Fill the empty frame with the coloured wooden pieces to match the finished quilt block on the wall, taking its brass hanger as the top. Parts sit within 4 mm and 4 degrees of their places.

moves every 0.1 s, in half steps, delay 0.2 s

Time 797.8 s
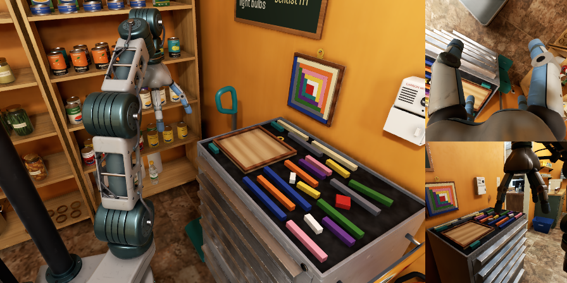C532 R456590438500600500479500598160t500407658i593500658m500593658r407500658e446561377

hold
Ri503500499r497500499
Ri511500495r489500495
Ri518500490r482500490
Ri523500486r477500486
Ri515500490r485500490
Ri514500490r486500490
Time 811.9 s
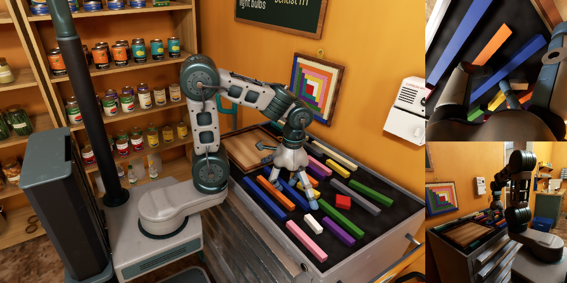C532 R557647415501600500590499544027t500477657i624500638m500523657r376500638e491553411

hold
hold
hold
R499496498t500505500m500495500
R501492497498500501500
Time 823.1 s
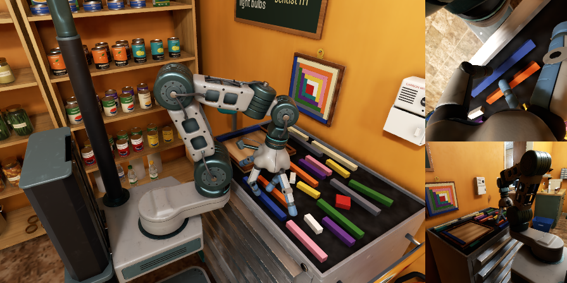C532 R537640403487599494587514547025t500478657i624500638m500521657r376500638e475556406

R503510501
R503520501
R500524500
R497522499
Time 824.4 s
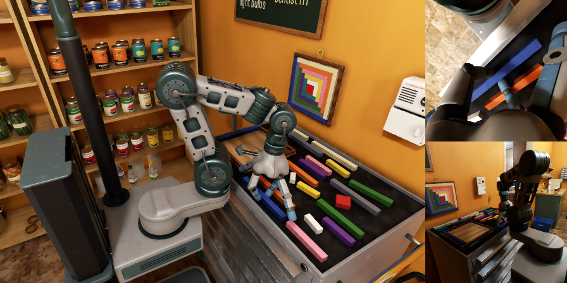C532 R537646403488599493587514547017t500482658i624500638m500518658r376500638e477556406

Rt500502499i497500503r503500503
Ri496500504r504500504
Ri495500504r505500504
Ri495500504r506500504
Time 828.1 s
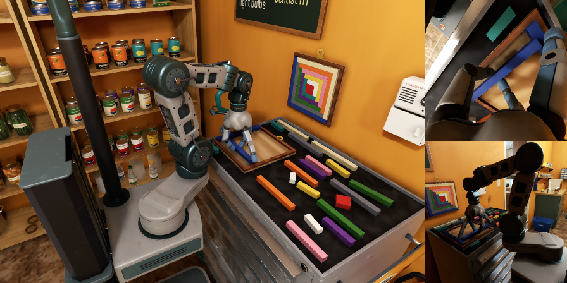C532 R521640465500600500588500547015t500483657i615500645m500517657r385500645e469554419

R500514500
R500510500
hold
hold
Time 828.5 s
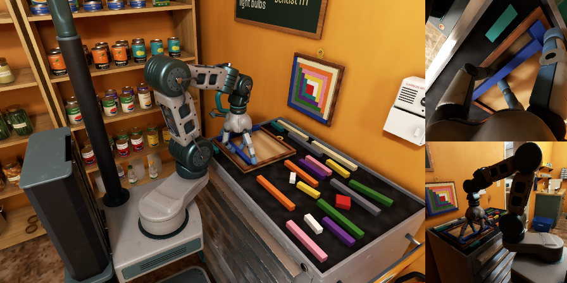C532 R520643465500600500588500547015t500483657i615500645m500517657r385500645e469554420

hold
Rm500498499
R500496500t500501500m500499500
R500490500t500499500m500501500
R499488498t500497500m500503500
R496492498t500495500m500505500
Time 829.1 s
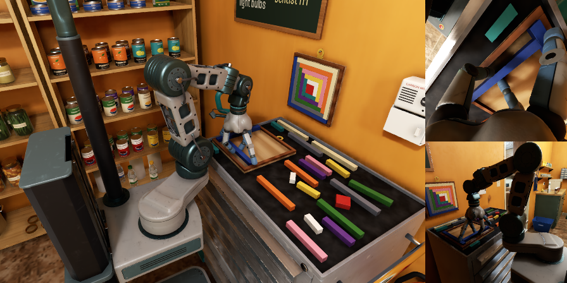C532 R521642465500600501588500547016t500483657i615500645m500518657r385500645e469554419

R491496494t500495500i502500499r498500499
R483498489498498501500i505500496r495500496
R477500487i507500495m500502500r493500495
R474502486
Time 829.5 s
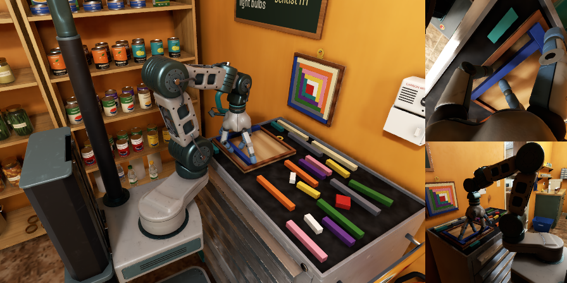C532 R519641464500600500588500548026t500477657i617500644m500523657r383500644e467555418

R477502487
R486502490r499500499
R495502496
hold
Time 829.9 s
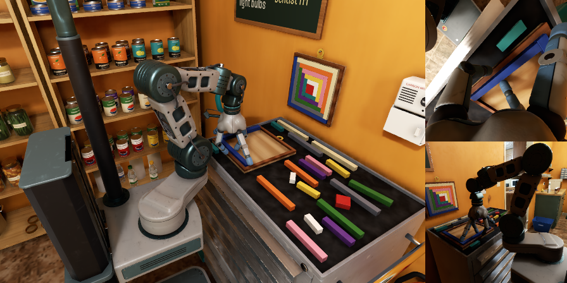C532 R514641461500600500588500548029t500477657i622500640m500525658r378500640e463556415

R500500500
Ri502500498r498500498
R505496504t500505498i501500499m500491497r499500499
R511490505i499500501r501500501
R515482504502500499500i497500503m500492497r503500503
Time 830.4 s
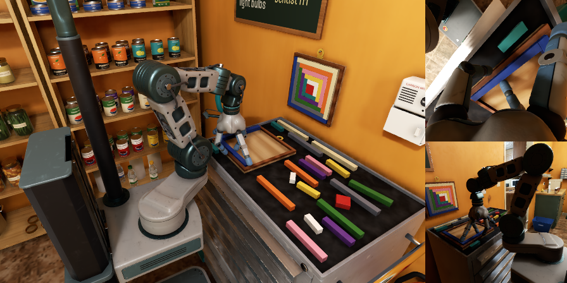C532 R514641461500600500588500548029t500477657i623500639m500525658r377500639e463556415

R522474500t500503499i496500503m500495498r504500503
R554474498502500496500t500496502i502500498m500504502r498500498
R589482496502500496500t500501500i501500499m500497499r499500499
R613492497503500493500t500507497i494500504m500489495r506500504
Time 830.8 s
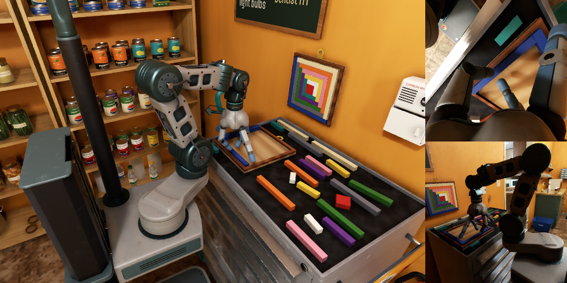C532 R521636462501600501588499548015t500482656i621500641m500516655r379500641e466555416

R622498496504500492500t500499501i502500498m500504502r498500498
R624500495504500492500
R625500494504500492500i505500496r495500496
R625500494503500491500
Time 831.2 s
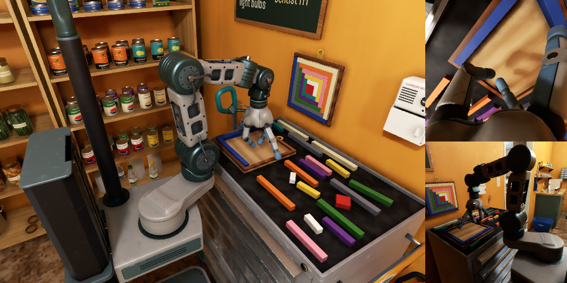C532 R542635461504600503588495548012t500483656i620500641m500514654r380500641e478553421

R624500495503500491500
R624500495504500492500
R626500495504502492500
R626500495505502489500
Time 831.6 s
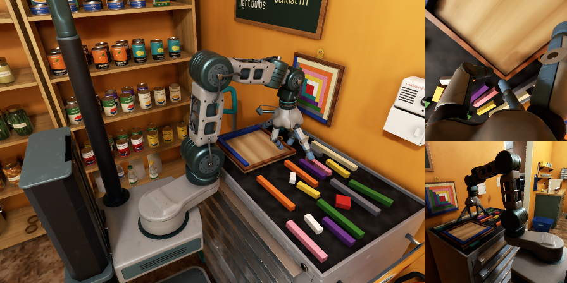C532 R572635459509599505587489548022t500479657i624500638m500521657r376500638e503554426

R624502495505500489500
R619508495504500492500
R612516498503500493500
R584522500
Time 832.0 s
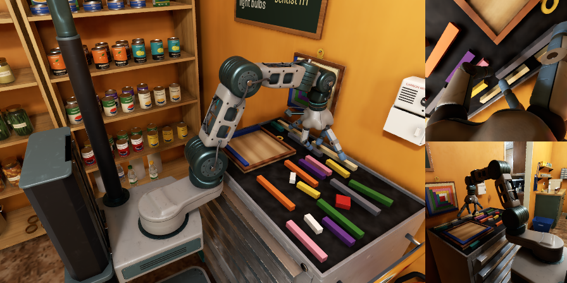C532 R599636458514599508587484547023t500479657i624500638m500521657r376500638e523561427

R550522500502500496500
R522512500
hold
hold
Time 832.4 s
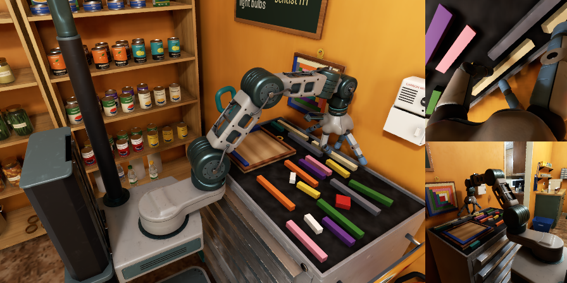C532 R611640457516598509586482547023t500479657i624500638m500521657r376500638e533568428

hold
R501512502
R502522503
R503526505
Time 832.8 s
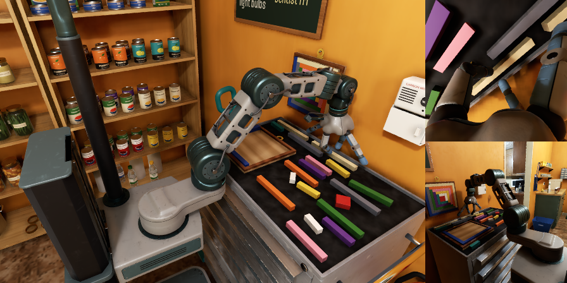C532 R612641458517598509586481547023t500479657i624500638m500521657r376500638e533568428

R505522504
R503514501
R500506500
hold
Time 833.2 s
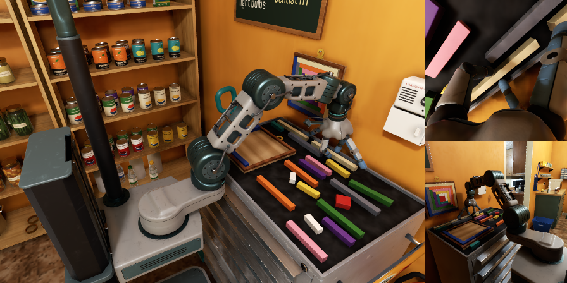C532 R612646458516598509586481547023t500479657i624500638m500521657r376500638e535569428

hold
Rt500504500m500495500
hold
Rt500505500m500495500
Rt500502499i499500501m500497498r501500501
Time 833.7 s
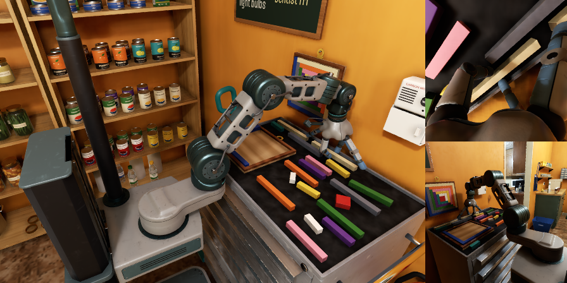C532 R612646458517598509586481547017t500482657i624500638m500518658r376500638e535569428

Ri496500504r504500504
Ri495500504r505500504
Rt500502499m500496499
Ri497500502r503500502
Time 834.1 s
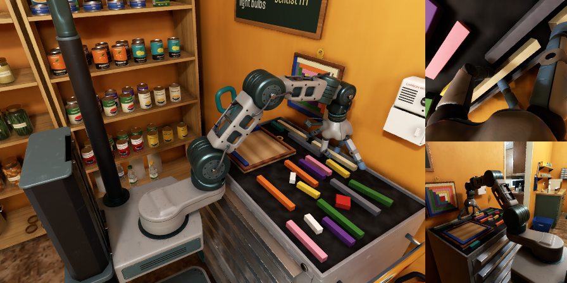C532 R612646458517598509586481547016t500483657i621500641m500517657r379500641e535569428

Ri496500503r504500503
R500496500
R500482500
R497466499500502500500
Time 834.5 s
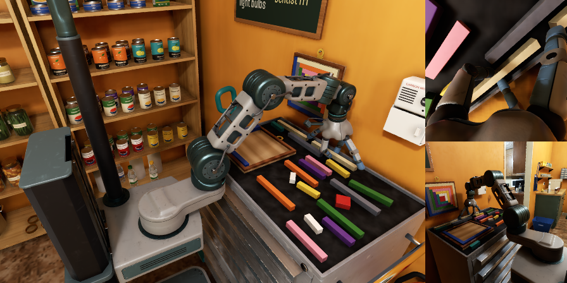C532 R612645458517598509586481547015t500483657i617500644m500517657r383500644e535569428

R486456500500510500500
R471456500498522501500
R442470503499544506500
R416484503498566508500
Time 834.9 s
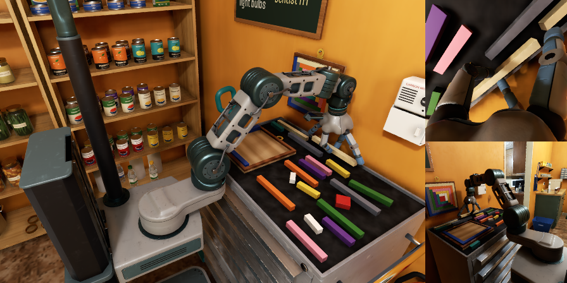C532 R609637458517598508590481540015t500483657i616500645m500517657r384500645e531566429

R401494503497576509500
R398498502498578511500e426474522
R399500500501580512500e429478516
R399500500502580511500
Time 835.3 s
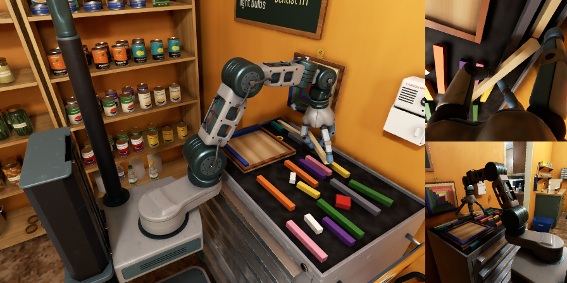C532 R592635459513599500599487497015t500483657i616500645m500517657r384500645e520561431

R399500500504580509500
R398500498504578509500
R394504498507576510500
R396506499507570507500
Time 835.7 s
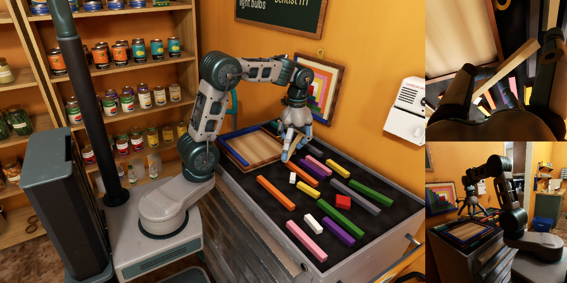C532 R568636459505600497577495436015t500483657i616500645m500517657r384500645e500555433

R419508501503548505500
R448508501502524503500
R476506499502510503500
hold
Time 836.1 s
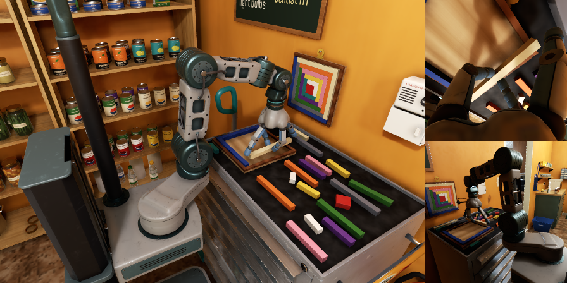C532 R551637459501600500549499413015t500483657i616500645m500517657r384500645e486553431

hold
hold
hold
hold
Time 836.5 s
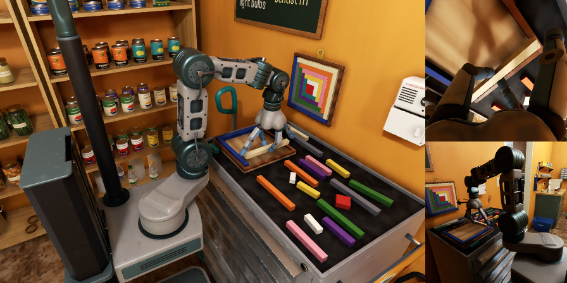C532 R549637459500600501547500412015t500483657i616500645m500517657r384500645e486553431

R504506502498500501500
R505510504
R504512502
R500510500
R496506498
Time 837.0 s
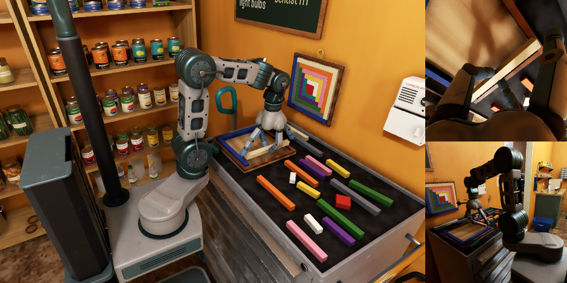C532 R550639460500600500547500412015t500483657i616500645m500517657r384500645e487553432

R496502498
R496500498
R499502498
R500510500
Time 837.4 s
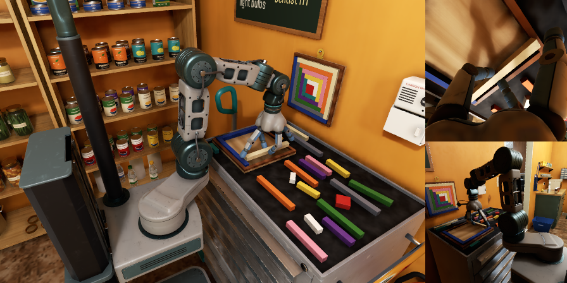C532 R550640459500600500547500412015t500483657i616500645m500517657r384500645e487553431

R500516500
R500514500
R500510500
hold
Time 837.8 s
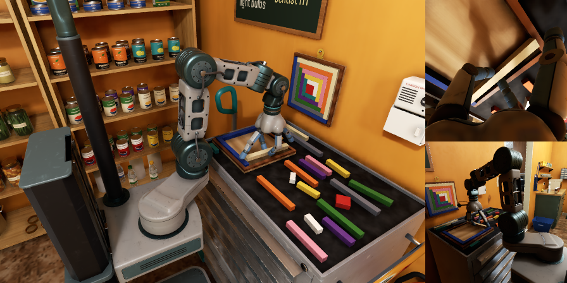C532 R549642459500600500547500412015t500483657i616500645m500517657r384500645e488553432

hold
hold
R500498500t500501499m500498499
R500496500t500501500m500499500
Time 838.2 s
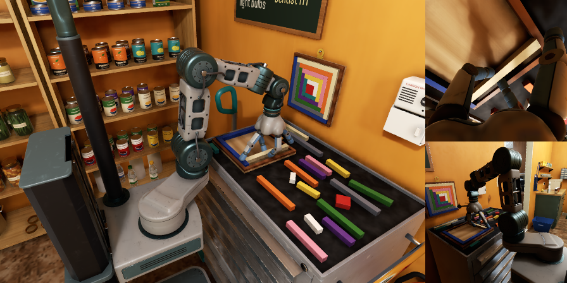C532 R549643459500600500547500412015t500483657i616500645m500517657r384500645e488553432

R500492500t500498500m500502500
R502488499t500496500m500505500
R502490496t500495500m500505500
R504496492i503500498m500505500r497500498
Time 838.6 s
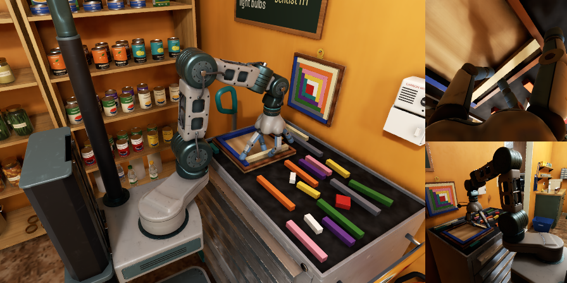C532 R550642459500600500547500412019t500481657i616500645m500518658r384500645e487553432

R510500482i506500496r494500496
R512502475i506500495r494500495
R514502474i505500496r495500496
R513500477
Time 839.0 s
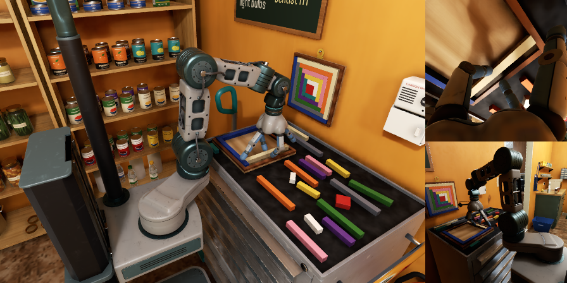C532 R551641456500600500547500412028t500477657i621500641m500523658r379500641e488553431

R507500486
hold
hold
R499500503
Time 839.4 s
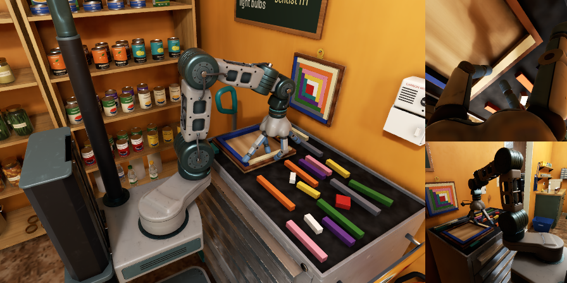C532 R553641453500600500547500412029t500476658i623500639m500523658r377500639e489553430

R497496507
R498484511500496500500
R502474518500490500500
R515472548500468500500i501500499r499500499
R527480581500442500500
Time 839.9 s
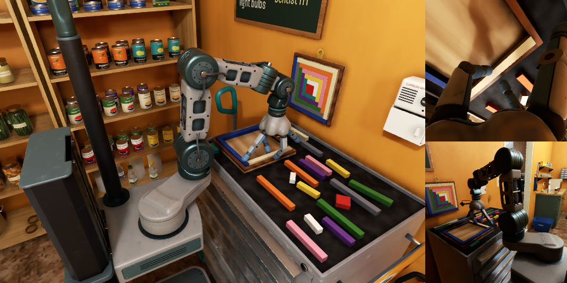C532 R553639455500600500549500413028t500477657i623500639m500523658r377500639e488553430

R533490605500426500500
R537496614502422499500
R537500617502420499500
R538502619502418499500
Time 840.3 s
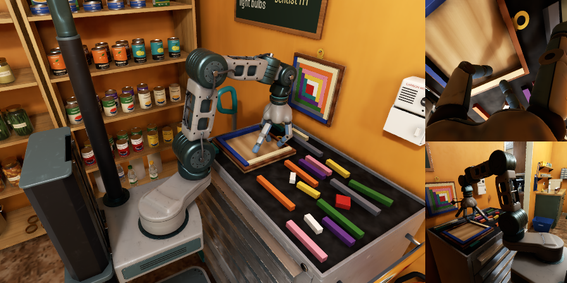C532 R558635472500600499581500441028t500477657i624500639m500523658r376500639e500556438

R538504619502422499500
R537508610502432499500
R527512585502454499500
R518512556502476499500
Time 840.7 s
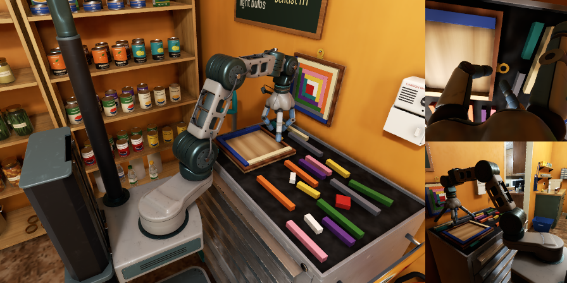C532 R566636497500600499600500495028t500477657i624500639m500523658r376500638e514566453

R509506525502490499500
R504502507
hold
hold
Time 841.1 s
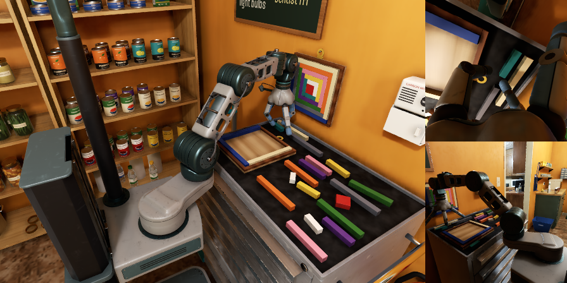C532 R570638508500600499599500513028t500477657i624500639m500523658r376500638e518572458

hold
hold
Rt500512500i504500495m500506499r496500495
Rt500519493m500515504
Rt500524486i504500495m500515504r496500495
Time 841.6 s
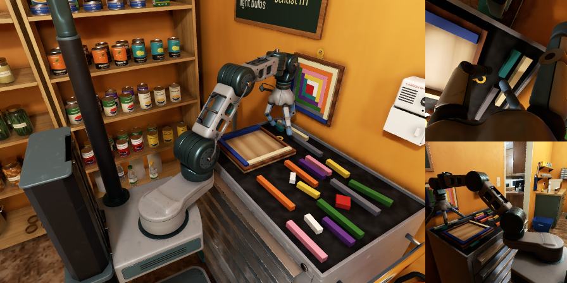C532 R570638507500600500599500512027t500477657i624500638m500524658r376500638e517572458

Rt500523484m500515503
Rt500520482m500516502
Rt500517485m500516502
Rt500515485m500516501
